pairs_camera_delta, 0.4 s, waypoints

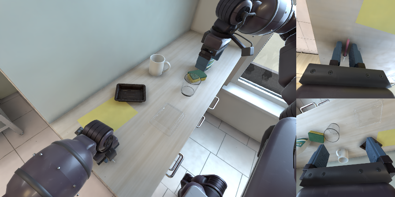R 224 -141 534, -8 64 76, -70 51 -50, 94. L -159 216 549, -8 64 77, 62 -57 54, 22. Camera 1441, 8 -64 -76

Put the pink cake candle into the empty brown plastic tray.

R: position x=+0 y=+0 z=+0 | L: position x=-1 y=+1 z=-1 rotation rx=+0.1 ry=+0.1 rz=+0.0 grip=-3
